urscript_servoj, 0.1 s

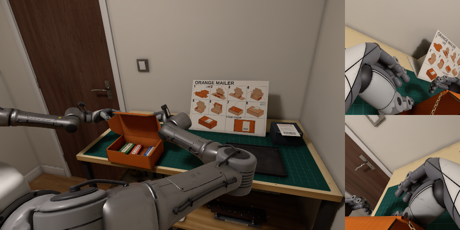R joints 61 49 -63 95 64 -13 92, 764 -33 997, -3 95 -32, 100 2 -3, 28, tips 15 28 134, 26 73 137, 7 72 136, -11 72 131. L joints 75 63 -89 99 78 7 90, 752 113 999, -2 -95 -31, -100 1 2, 28, tips 15 -28 135, 25 -72 136, 6 -72 135, -12 -73 132. Torso joints 656. Base. Camera -43 -444 1419, 86 30 -41, 29 -95 -7
servoj([1.0613, 0.8618, -1.1014, 1.6651, 1.1161, -0.2324, 1.6124]) # right
rq_move(185) # right
set_thumb([0.015, 0.028, 0.134]) # right
set_index([0.026, 0.073, 0.137]) # right
set_middle([0.007, 0.072, 0.136]) # right
set_ring([-0.011, 0.072, 0.131]) # right
servoj([1.3132, 1.0921, -1.5592, 1.7198, 1.3653, 0.1257, 1.5756]) # left
rq_move(185) # left
set_thumb([0.015, -0.028, 0.135]) # left
set_index([0.025, -0.072, 0.136]) # left
set_middle([0.006, -0.072, 0.135]) # left
set_ring([-0.012, -0.073, 0.132]) # left
set_torso([0.656])
set_base([0.000, 0.000, 0.0000])

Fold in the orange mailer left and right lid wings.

servoj([0.9921, 0.8263, -1.0187, 1.6990, 0.9555, -0.2943, 1.7130]) # right
rq_move(171) # right
set_thumb([0.014, 0.025, 0.135]) # right
set_index([0.025, 0.076, 0.135]) # right
set_middle([0.007, 0.076, 0.136]) # right
set_ring([-0.012, 0.076, 0.131]) # right
servoj([1.3246, 1.0925, -1.5749, 1.7163, 1.3576, 0.1349, 1.5902]) # left
rq_move(172) # left
set_thumb([0.014, -0.026, 0.135]) # left
set_index([0.025, -0.076, 0.136]) # left
set_middle([0.006, -0.075, 0.135]) # left
set_ring([-0.011, -0.076, 0.132]) # left
set_torso([0.655])
